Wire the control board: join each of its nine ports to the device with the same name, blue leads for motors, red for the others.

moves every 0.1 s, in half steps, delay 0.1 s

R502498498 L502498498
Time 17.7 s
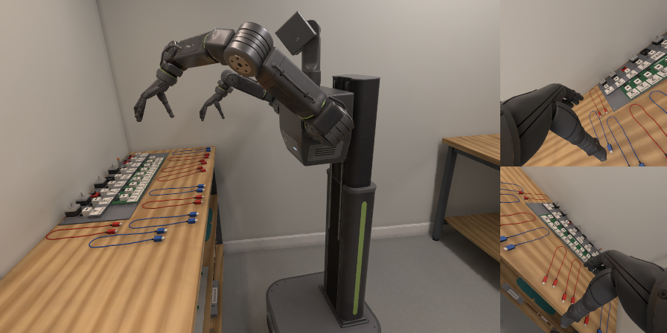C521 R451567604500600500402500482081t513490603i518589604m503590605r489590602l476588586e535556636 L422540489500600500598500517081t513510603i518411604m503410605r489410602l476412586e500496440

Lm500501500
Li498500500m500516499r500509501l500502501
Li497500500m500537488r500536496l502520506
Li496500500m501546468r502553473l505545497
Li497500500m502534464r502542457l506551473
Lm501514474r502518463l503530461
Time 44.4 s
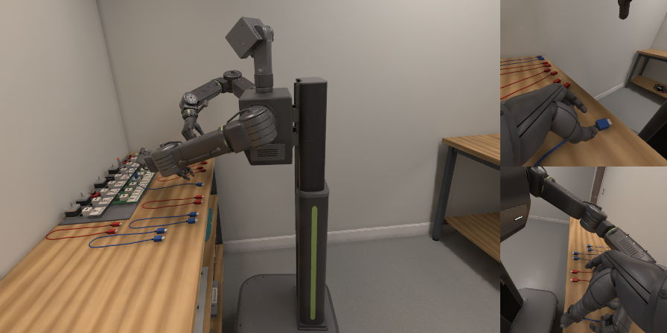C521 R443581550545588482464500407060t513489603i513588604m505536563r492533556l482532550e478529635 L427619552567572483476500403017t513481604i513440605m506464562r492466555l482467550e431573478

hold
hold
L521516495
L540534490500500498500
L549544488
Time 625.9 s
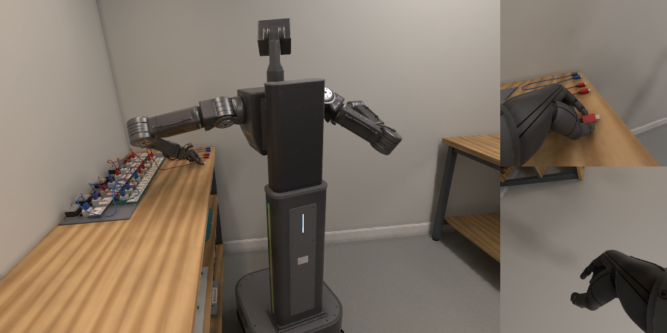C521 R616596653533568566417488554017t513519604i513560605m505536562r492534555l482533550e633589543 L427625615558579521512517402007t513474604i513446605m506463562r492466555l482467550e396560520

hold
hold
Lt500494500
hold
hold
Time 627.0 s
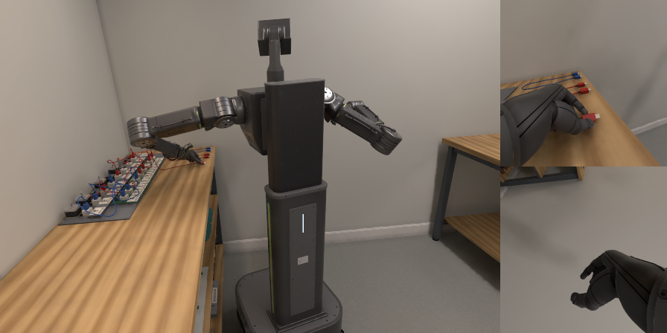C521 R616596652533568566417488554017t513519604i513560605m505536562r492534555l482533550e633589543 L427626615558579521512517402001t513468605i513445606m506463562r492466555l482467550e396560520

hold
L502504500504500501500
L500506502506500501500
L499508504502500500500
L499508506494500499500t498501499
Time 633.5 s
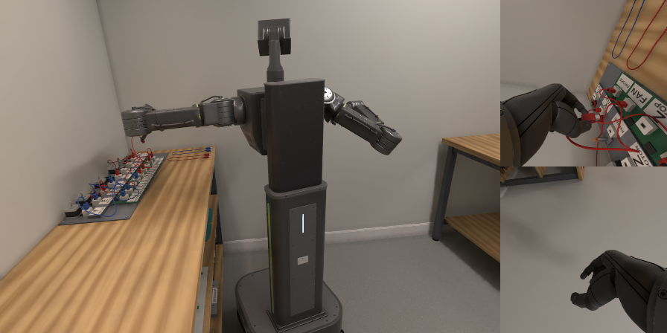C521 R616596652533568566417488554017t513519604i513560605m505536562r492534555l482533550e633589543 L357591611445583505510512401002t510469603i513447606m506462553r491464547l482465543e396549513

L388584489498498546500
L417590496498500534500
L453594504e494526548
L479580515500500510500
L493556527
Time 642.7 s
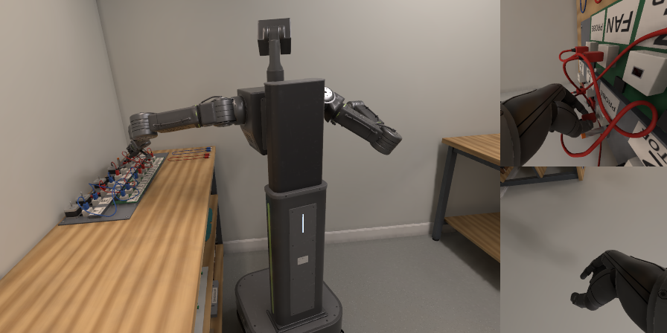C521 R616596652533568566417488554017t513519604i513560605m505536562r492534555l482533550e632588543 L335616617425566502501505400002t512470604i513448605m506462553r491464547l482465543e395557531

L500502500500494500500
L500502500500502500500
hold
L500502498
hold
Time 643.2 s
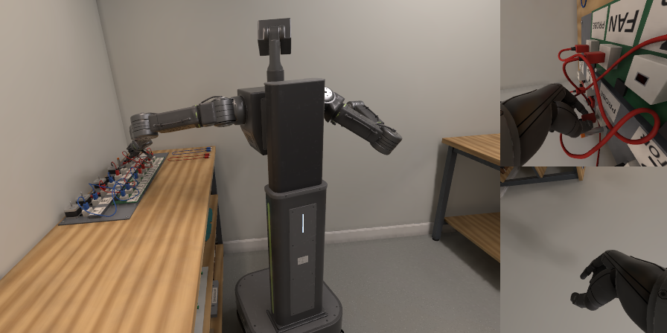C521 R616596653533568566417488554017t513519604i513560605m505536562r492534555l482533550e632588543 L335616617425566500505505400002t512470604i513448605m506462553r491464547l482465543e395558532

hold
L498502498497510495500
L496500499495516491500
L496500499497508491500
L498500502499494494500
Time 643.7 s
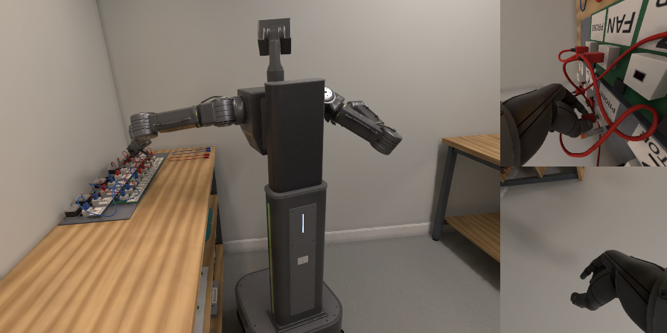C521 R616596653533568566417488554017t513519604i513560605m505536562r492534555l482533550e632588543 L335616617426567502501504400002t511470604i513448605m506462553r491464547l482465543e395557531

L500502502500480498500e499500518
L500502502500476498500
L500502500500488500500
L498502498500500500500
L498502498500506500500
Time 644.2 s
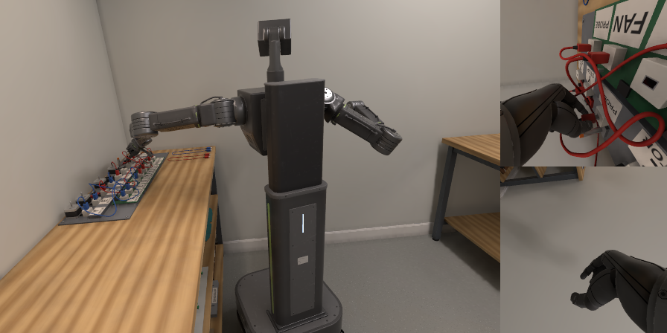C521 R616596653533568566417488554017t513519604i513560605m505536562r492534555l482533550e633589543 L335616618428569496509504400002t511470604i513448605m506462553r491464547l482465543e395556534

L498502498500506500500
hold
hold
L500502498
hold
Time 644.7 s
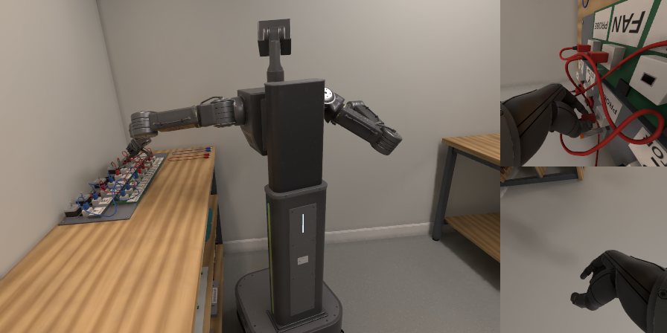C521 R616596652533568566417488554017t513519604i513560605m505536562r492534555l482533550e633589543 L334616618427569498506504400002t511470604i513448605m506462553r491464547l482465543e395556533

hold
L500504498502500500500t503488496i502514496
L501504496506498501500t504477490i504524490m500501501r500500501l500500501
L501504496508496501500t506469483i507532482
L499506496508494501500t507468482i507532481
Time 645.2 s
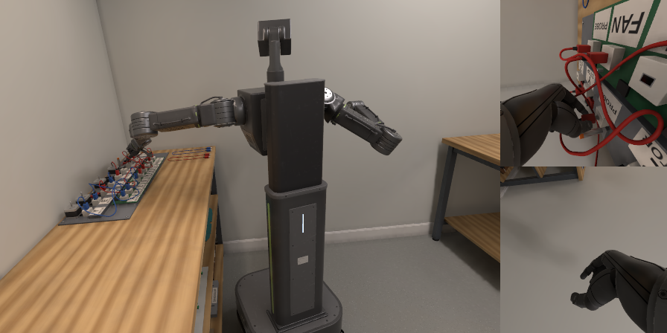C521 R616596652533568566417488554017t513519604i513560605m505536562r492534555l482533550e633589543 L335616618427569499506505400001t510470604i513449605m506462553r491464547l482465543e395556533

L499508496506494501500t507469483i506533481m500499499r500500499l500500499
L499508496506494501500
L499508496506494501500
L497508495506494499500
L497508495
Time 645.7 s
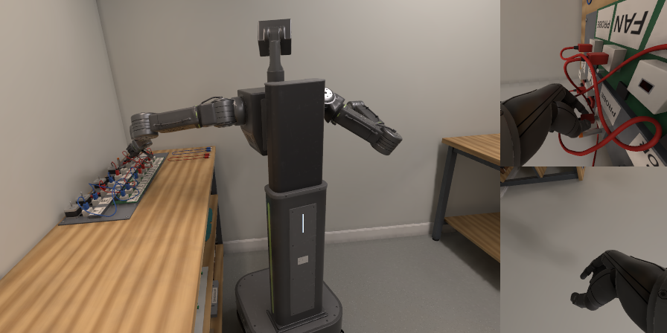C521 R616596653533568566417488554017t513519604i513560605m505536562r492534555l482533550e633589543 L335617618427568500510510401000t508468603i513449605m506462553r491464547l481465543e395558532

hold
L499508496500498500500
hold
hold
hold
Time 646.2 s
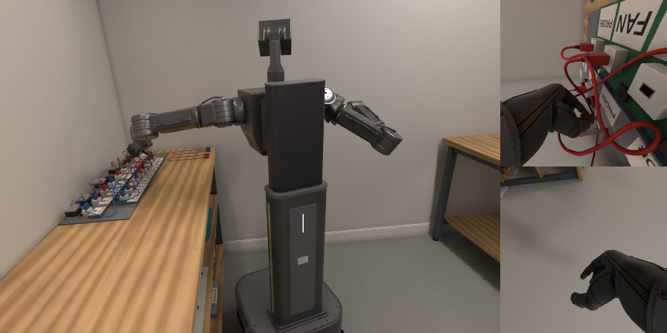C521 R616596653533568566417488554017t513519604i513560605m505536562r492534555l482533550e633589543 L335617618427568500511512401000t508467603i513448605m506462553r491464547l481465543e395558532

Lt514471484
Lt516471484
hold
hold
hold
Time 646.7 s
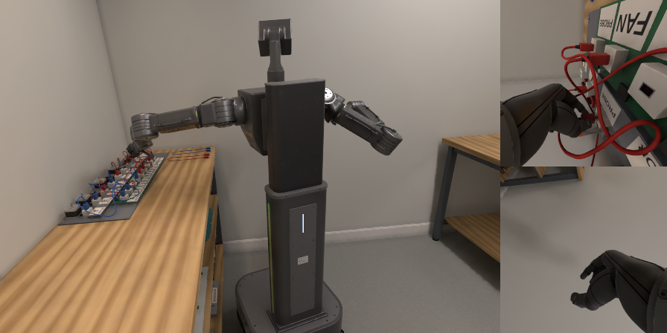C521 R616596652533568566417488554017t513519604i513560605m505536562r492534555l482533550e633589543 L335617617427568500511512401000t512468604i513449605m506462553r491464547l481465543e395558532

hold
hold
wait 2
L494512499497504495500
L494510499495508491500
L494512499
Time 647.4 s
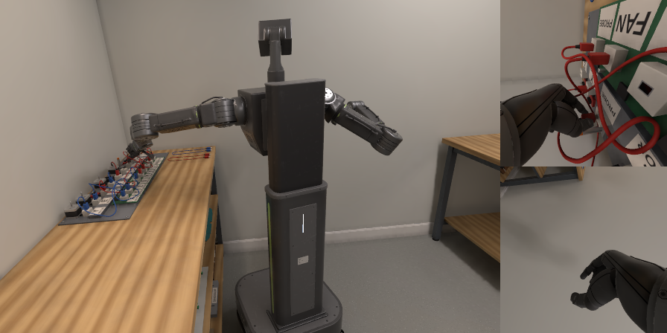C521 R616596652533568566417488554017t513519604i513560605m505536562r492534555l482533550e633589543 L335617617427568499511511401001t514469604i513449605m506462553r491464547l481465543e395558532

L494514499499506494500
L496516499
L496518499
hold
L494520499
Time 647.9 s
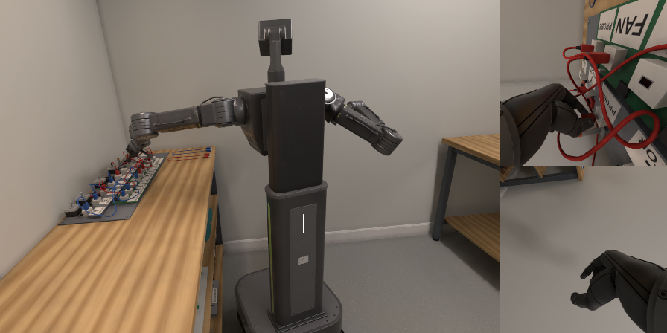C521 R616596652533568566417488554017t513519604i513560605m505536562r492534555l482533550e633589543 L335617617429570502508510401001t514469604i513449605m506462553r491464547l481465543e395557532

L494522499
L494522499
hold
hold
hold
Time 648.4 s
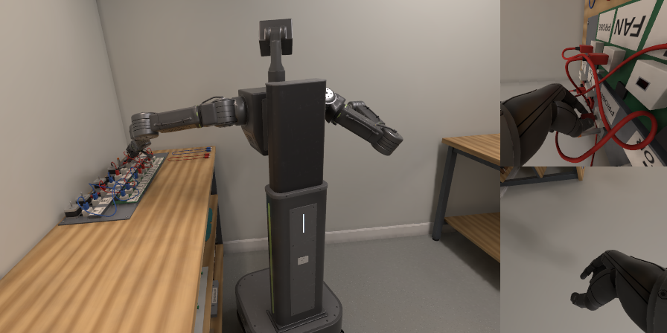C521 R616596652533568566417488554017t513519604i513560605m505536562r492534555l482533550e633589543 L335617617429570502508511401001t514469604i513449605m506462553r491464547l481465543e395558532

L492522499494506497500
L492520499493514495500
L490520500493518495500
L492520499492518497500
L492520499492516497500
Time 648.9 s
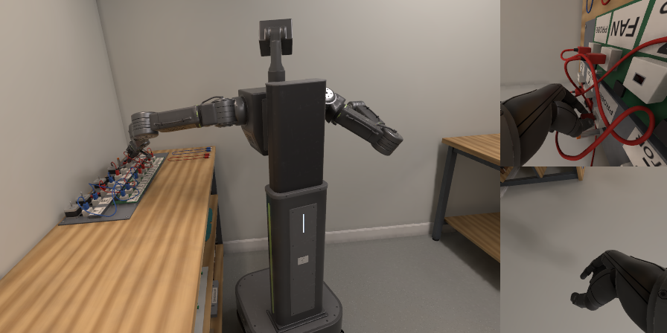C521 R616596652533568566417488554017t513519604i513560605m505536562r492534555l482533550e633589543 L335617617430571504502508400001t514469604i513449605m506462553r491464547l481465543e395557532

L492520499494514499500
L492522501496510499500
hold
hold
hold
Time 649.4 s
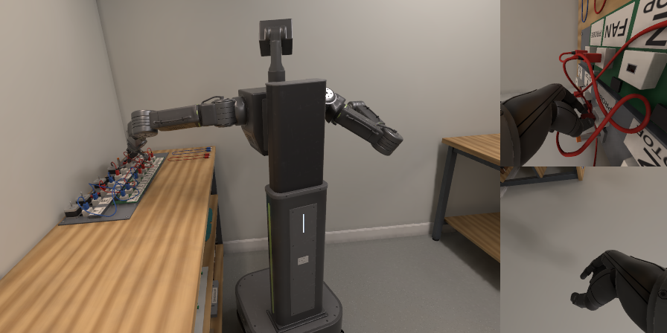C521 R616596652533568566417488554017t513519604i513560605m505536562r492534555l482533550e633589543 L335618617430571509493506400001t516469604i513449605m506462553r491464547l481465543e394555533

hold
L496518501488500490500
L493516503478502484500
L493514505478502486500
hold
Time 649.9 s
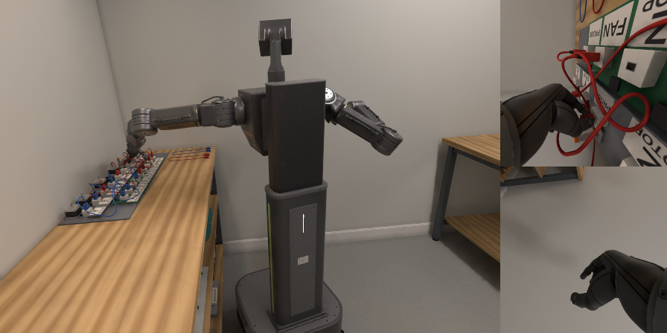C521 R616596652533568566417488554017t513519604i513560605m505536562r492534555l482533550e633589543 L334619617433574506493502400001t515469604i513449605m506462553r491464547l481465543e394553535

hold
hold
L496512499
L496508499
L498504500
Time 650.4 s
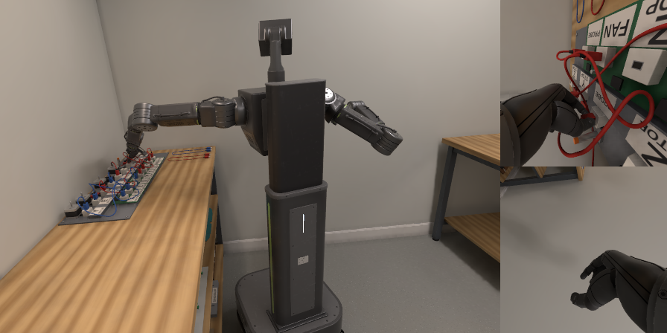C521 R616596652533568566417488554017t513519604i513560605m505536562r492534555l482533550e633589543 L334618618435576502492496400001t517469604i513450605m506462553r491464547l481465543e395550539

L498500502e501508496
L498498502
L500494500
L500496500
hold
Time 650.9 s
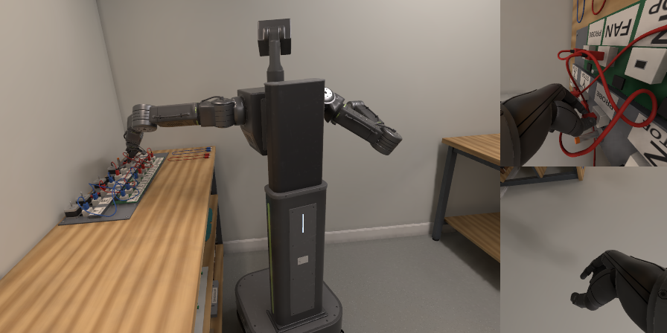C521 R616596652533568566417488554017t513519604i513560605m505536562r492534555l482533550e633589543 L334618618436576501492495400001t519469604i513450605m506462553r491464547l481465543e394551537

hold
Lt498487495i503517493m499501507r500502506l501502505
Lt491511500i499491500
Lt490513500i498489500
Lt490512500i497489500m500500502
Lt498505500i499495500m500500502r500500502l500500501
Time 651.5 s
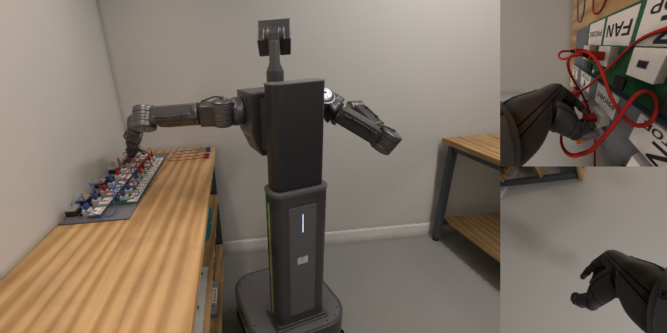C521 R615596653533568566417488554017t513519604i513560605m505536562r492534555l482533550e633589543 L334618618436576501492495400011t513477604i513445605m505463559r491466553l482467547e395551538

Lt502499500l500500501
L502498498t503497500i500501500m500500502r500500502l500500501
Li499502500l500500501
L504494499i500502500l501500501
L518476499i500502500l501500501
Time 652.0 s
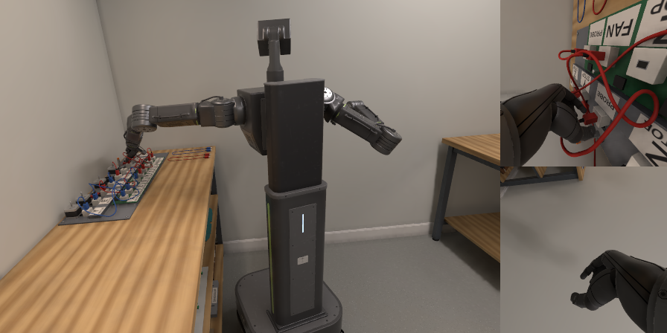C521 R615596653533568566417488554017t513519604i513560605m505536562r492534555l482533550e633589543 L334618618436576501492495400015t512480604i512441605m505463562r491466555l482467549e394551537

L537454498
L552434494
L562420492
L571406488
L582398485
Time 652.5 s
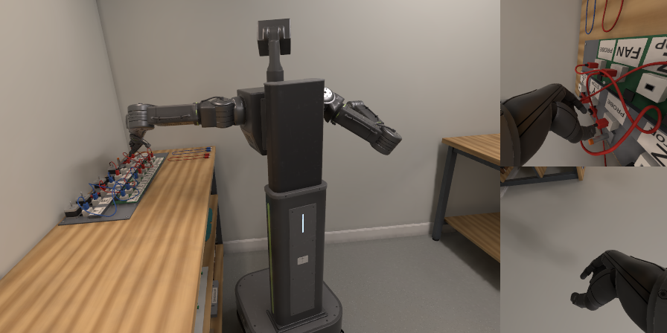C521 R616596652533568566417488554017t513519604i513560605m505536562r492534555l482533550e633589543 L342607617435576502492496400014t512480604i512442605m505463562r491466555l482467550e394548530

L598404482
L615416479500500498500
L629438479499500496500
L636456484499500492500
L627474503497500479500
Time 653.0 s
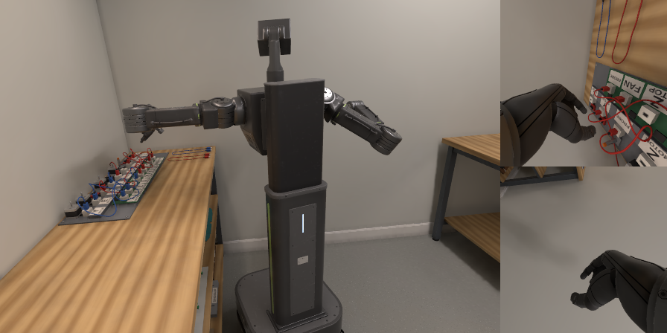C521 R616596652533568566417488554017t513519604i513560605m505536562r492534555l482533550e633589543 L363591614436577502492496400014t512480604i512442605m505463562r491466555l482467550e395547518

L609488524495500467500
L588498541495502459500
L573504551493502454500e495476556
L564506553496502453500e496474560
L560504555496502453500
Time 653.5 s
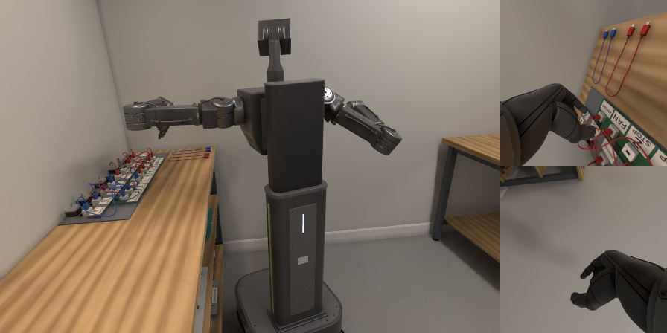C521 R616596653533568566417488554017t513519604i513560605m505536562r492534555l482533550e633588543 L384590621458591499491495401014t512480604i512442605m505463562r491466555l482467550e394544524

L560504555496502453500
L560506555496502453500
L560506555496502453500
L558508552496502453500
L558506554497502455500
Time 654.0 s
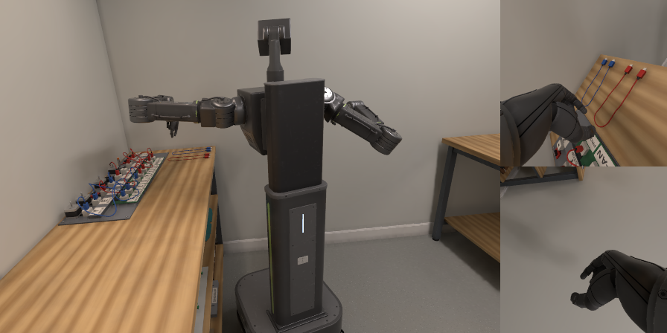C521 R616596653533568566417488554017t513519604i513560605m505536562r492534555l482533550e633588543 L395591631486599496488495401014t512480604i512442605m505463562r491466555l482467550e394542534

L558508552497502455500
L558508552497502455500
L558508554496502453500
L558510554496502453500
L558510554496502453500e518520564
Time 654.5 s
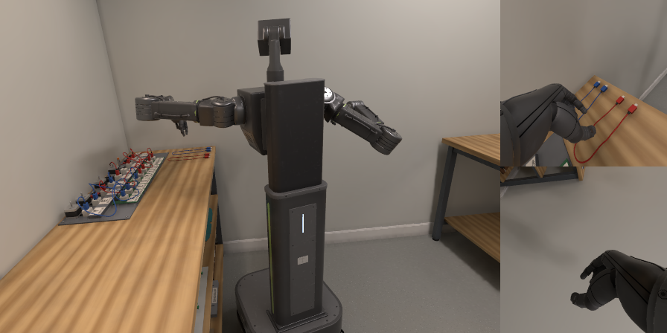C521 R616596653533568566417488554017t513519604i513560605m505536562r492534555l482533550e632588543 L409593643521598493485496401014t512480604i512442605m505463562r491466555l482467550e397544550

L558510554498502453500e520522562
L558510554498500453500
L558510554497500455500
L558512552495502455500
L555510550497502457500
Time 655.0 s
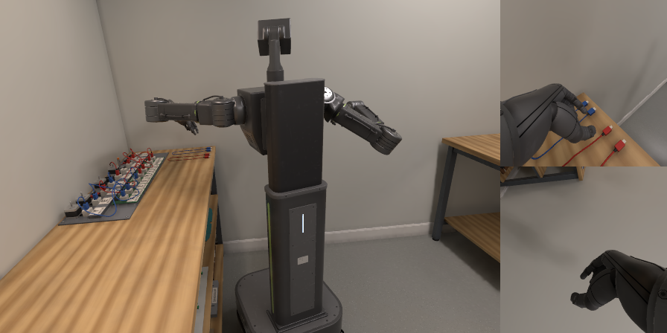C521 R616596653533568566417488554017t513519604i513560605m505536562r492534555l482533550e632588543 L420595653547588490483498401014t512480604i512442605m505463562r491466555l482467550e400548560

L551510545496502461500
L542508537497500467500
L534506528498500473500
L521504518
hold
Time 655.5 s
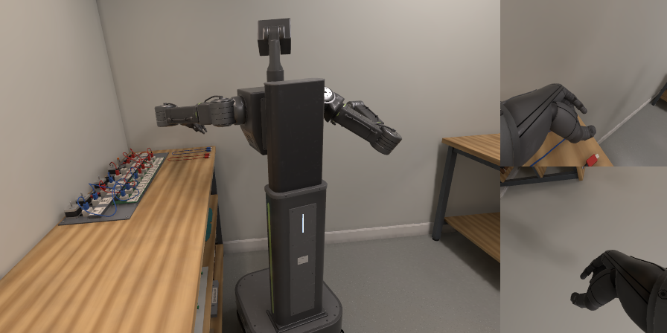C521 R616596653533568566417488554017t513519604i513560605m505536562r492534555l482533550e632588543 L430596662568573487481500402014t512480604i512442605m505463562r491466555l482467550e407556572

L504500501
hold
hold
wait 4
B500497505
B499490518
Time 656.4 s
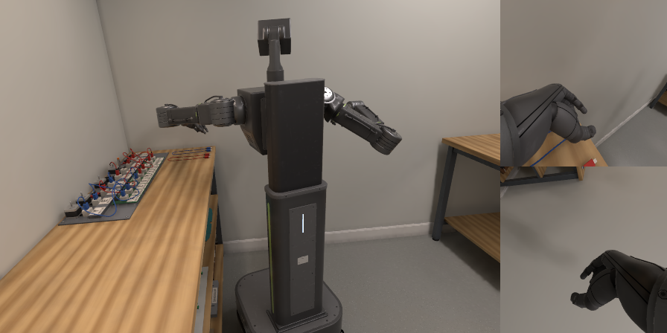C521 R616596653533568566417488554017t513519604i513560605m505536562r492534555l482533550e632588543 L431596662568572488482500402014t512480604i512442605m505463562r491466555l482467550e407556572

L500498498 B499479536
L504496499500500500500 B499469553
B499463562
B499463563
B499467556
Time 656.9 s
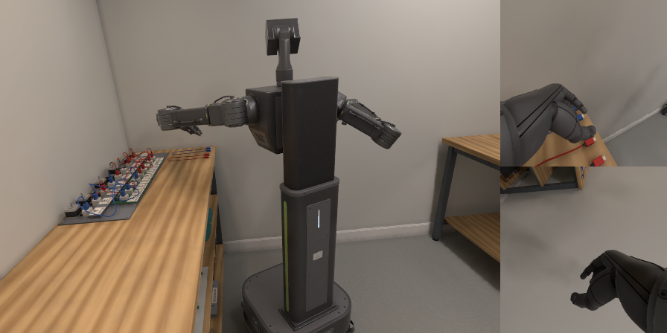C521 R607596672520568570408488538017t513519604i513560605m505536562r492534555l482533550e643588567 L423596648569572500500500400014t512480604i512442605m505463562r491466555l482467550e416556555

B499475543
B499486524
hold
hold
hold
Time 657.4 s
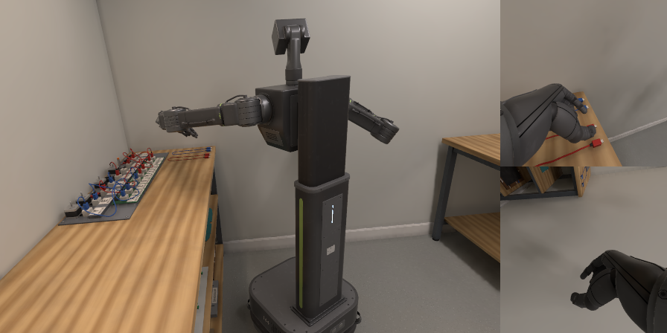C521 R601596680514568572405488530017t513519604i513560605m505536562r492534555l482533550e646588578 L421596641569572506508500400014t512480604i512442605m505463562r491466555l482467550e421557548

hold
hold
L504532501
L502566500
L502596500
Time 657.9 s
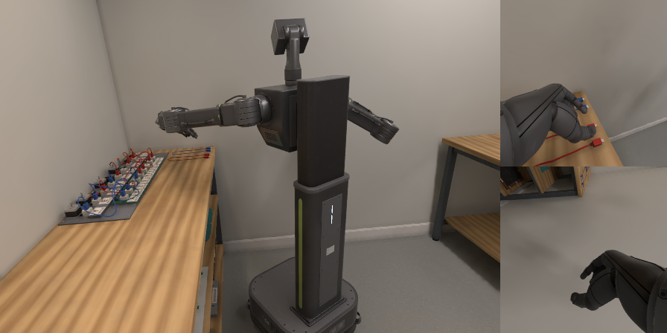C521 R602596680515568572406488530017t513519604i513560605m505536562r492534555l482533550e646588578 L421600641569572506508500400014t512480604i512442605m505463562r491466555l482467550e422558549

L502604502
L502594502
L504578503500500502500
L502552500
hold
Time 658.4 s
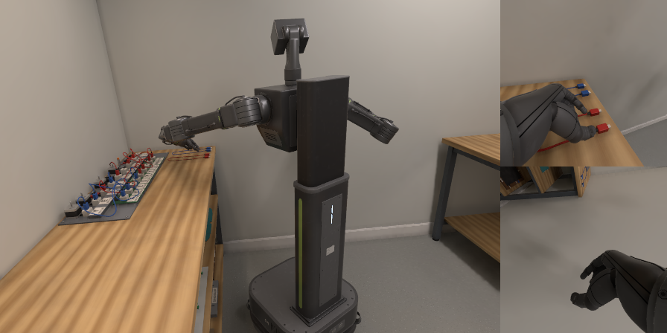C521 R601596680515568572405488530017t513519604i513560605m505536562r492534555l482533550e646588578 L421617642569572506507500400014t512480604i512442605m505463562r491466555l482467550e425567553

hold
hold
hold
L519516497500504500500
L537534498500506500500
L547546500
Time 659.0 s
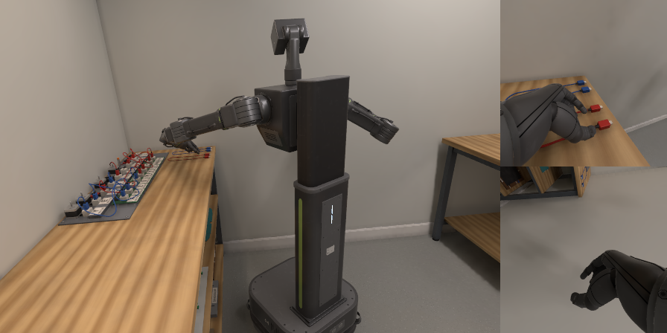C521 R601596680515568572405488530017t513519604i513560605m505536562r492534555l482533550e646588578 L421619642569572505507500400014t512480604i512442605m505463562r491466555l482467550e426569554

L543542499498504498500
L531528499
L518516499500502500500
hold
hold
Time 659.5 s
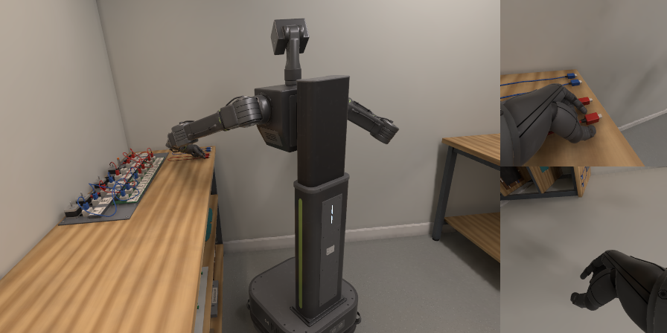C521 R601596680515568572405488530017t513519604i513560605m505536562r492534555l482533550e646588578 L429627642570572503504500400014t512480604i512442605m505463562r491466555l482467550e427573554

L500500498500500500500
hold
Lt500499500
Li500502500
L502500498t501495499i501506499m500500499r500500499l500500499
L504500499m500500497r500500497l500500498
L504498501t500495499
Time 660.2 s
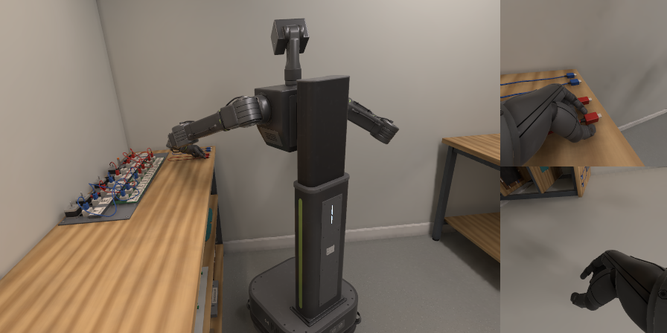C521 R601596680515568572405488530017t513519604i513560605m505536562r492534555l482533550e646588578 L429627642569572503504500400009t513476604i513446605m505463561r491466554l482467549e427573554

Lt500496499i500503499m500500497r500500498l500500498
Lt499504501i499497501m500501500l501500500
Lt499500501i499501501m500500504r500500503l500500503
Lt500499501i500501501m500500504l500500503
Lt500496500i500504500
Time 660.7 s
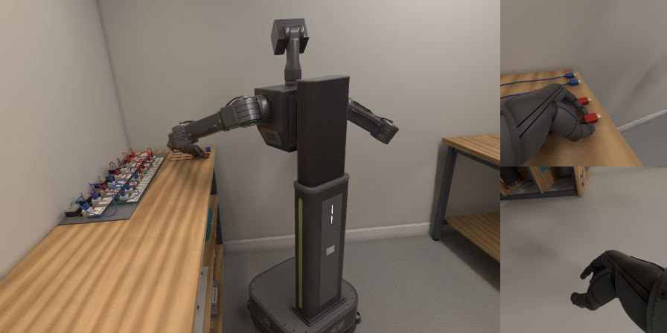C521 R601596680515568572405488530017t513519604i513560605m505536562r492534555l482533550e646588578 L429627642569572503504500400008t513475604i513447605m505464561r492467554l482467549e428573554

Lt500496500i501505500
Lt500496500i501505500
Lt500497499i500504499
Lt501493498i501507497m500500498r500500498l500500498
Lt501490497i502510496m500500497l501500498
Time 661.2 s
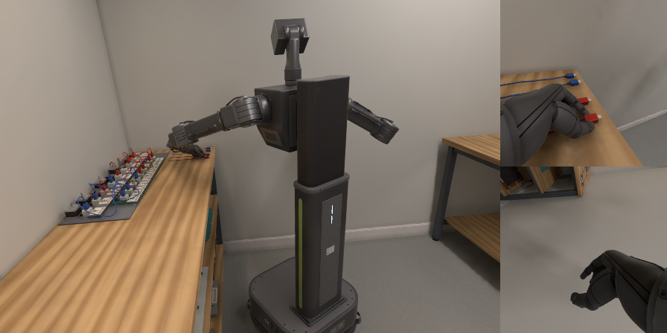C521 R601596680515568572405488530017t513519604i513560605m505536562r492534555l482533550e646588578 L429627642569572503504500400004t513473604i513450606m505463562r492466555l482467550e428573554

Li502509497r500500497
Lt501489497i501510497m500500497l501500498
Lr500500498
Lm500500497r500500498l500500498
L500492498
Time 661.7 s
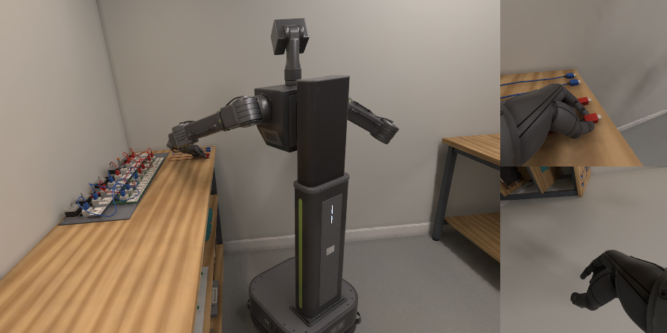C521 R601596680515568572405488530017t513519604i513560605m505536562r492534555l482533550e646588578 L429627642569572503504500400003t513472604i513450605m505463558r492466552l483467547e428573554

L500472498m500500497r500500498l500500498
L500450498
L500434498m500500498r500500498l500499498
L501436496
L501456496m500499498r500499498
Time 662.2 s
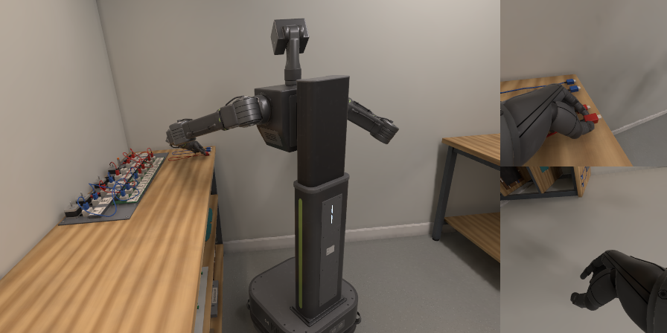C521 R601596680515568572405488530017t513519604i513560605m505536562r492534555l482533550e646588578 L429620642569572503504500400003t513472604i513451605m505463555r492467549l482466544e426570552

L500476498
hold
hold
hold
L500462498
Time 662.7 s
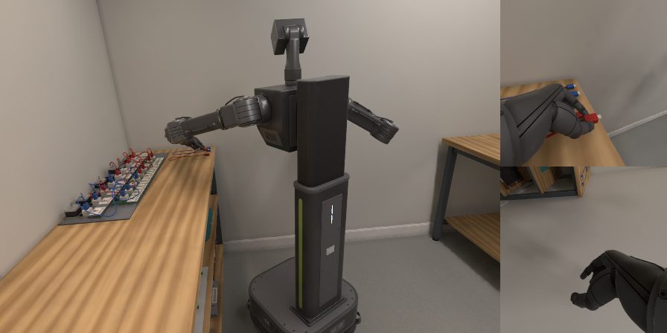C521 R601596680515568572405488530017t513519604i513560605m505536562r492534555l482533550e646588578 L429616642569572503504500400004t513472604i513451605m506462553r492466548l482466544e424568551

L500424498e486458488
L500392498e480440485
L503382496
L501392496
L503410496
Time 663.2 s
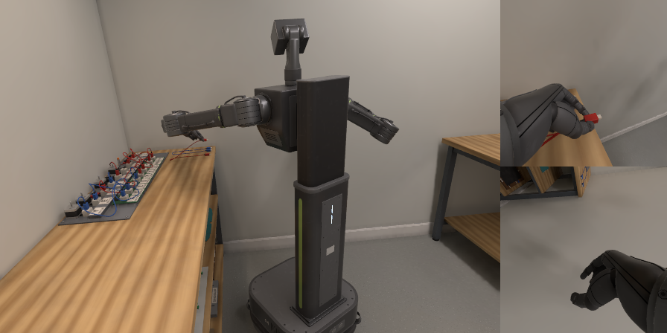C521 R601596680515568572405488530017t513519604i513560605m505536562r492534555l482533550e646589578 L429600642569572503504500400004t513472604i513451605m506462553r492466548l482466544e422560549

L500442498
L500470498
L500488498
hold
hold
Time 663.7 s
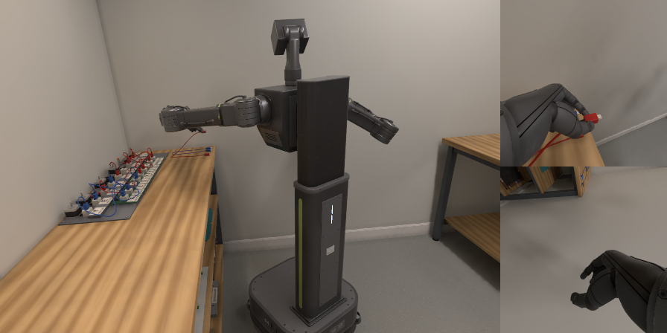C521 R601596680515568572405488530017t513519604i513560605m505536562r492534555l482533550e646589578 L429591642569572503504500400004t513472604i513450605m506462553r492466548l482466544e421555547

hold
hold
B501501498
B508505487
B519510469
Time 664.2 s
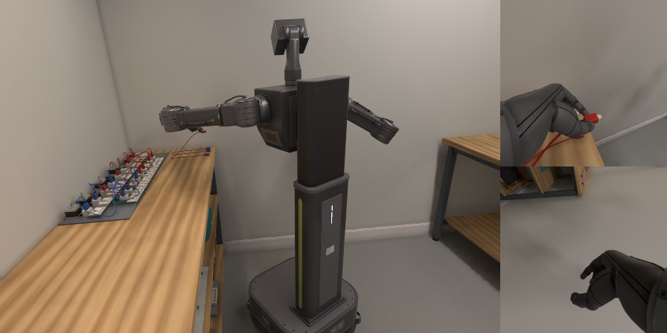C521 R602596679515568572406488531017t513519604i513560605m505536562r492534555l482533550e646589578 L429591643569572502504500400004t513472604i513451605m506462553r492466548l482466544e420555547

B531516451
B538519440
B541521437
B537519441
B530516453
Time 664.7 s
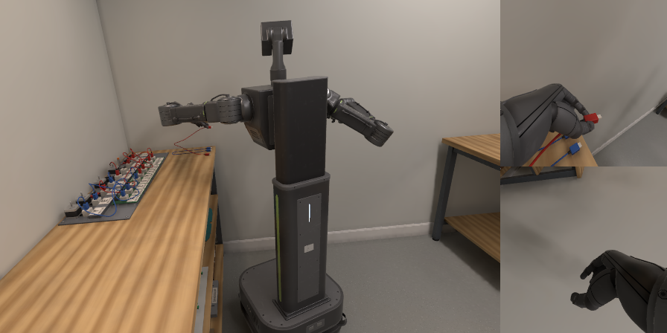C521 R610596677528568568413488548017t513519604i513560605m505536562r492534555l482533550e637589570 L434591673569572489485500401003t513472604i513450605m506462553r492466548l482466544e409555577

B518509470
hold
hold
hold
hold
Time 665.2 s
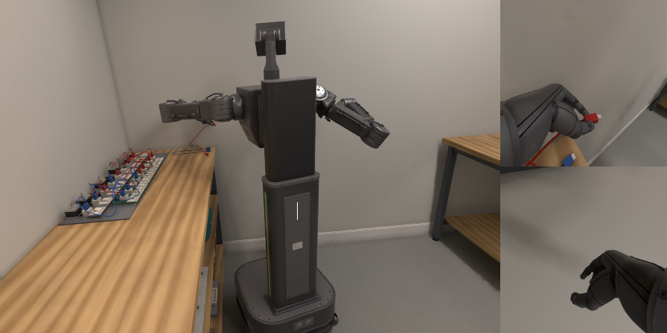C521 R614596675533568566417488554017t513519604i513560605m505536562r492534555l482533550e631589565 L438590683568572485478500402003t513472604i513450605m506462553r492466548l482466544e405555594

hold
hold
hold
hold
hold
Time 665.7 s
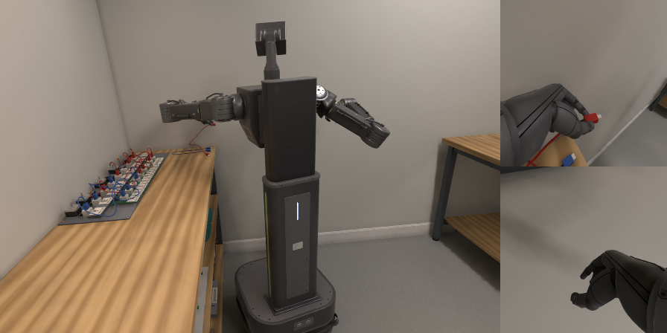C521 R614596675533568566417488554017t513519604i513560605m505536562r492534555l482533550e631589565 L438591684568572485478500402003t513472604i513450605m506462553r492466548l482466544e405555594

hold
hold
L479498492500498510500
L460496487502496523500
L436494481505494533500
